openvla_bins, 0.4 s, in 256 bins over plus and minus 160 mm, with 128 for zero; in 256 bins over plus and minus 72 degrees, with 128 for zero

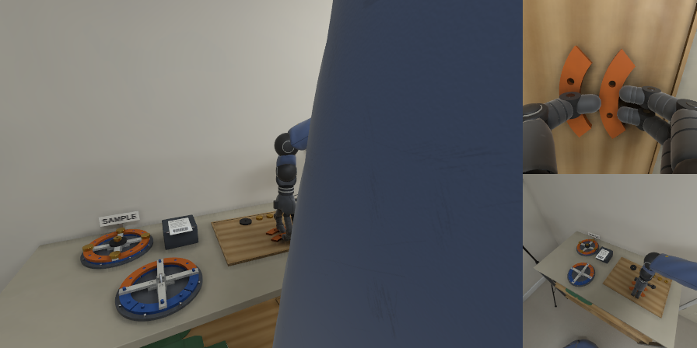R 95 243 930, 1 97 26, 37 24 -90, 21, tips 0 -23 158, 15 21 160, -15 21 160. Base. Camera 491, -1 -97 -26

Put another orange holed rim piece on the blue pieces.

127 107 121 128 133 129 11 128 130 127 128 126 128 128 126 128 128 128 128
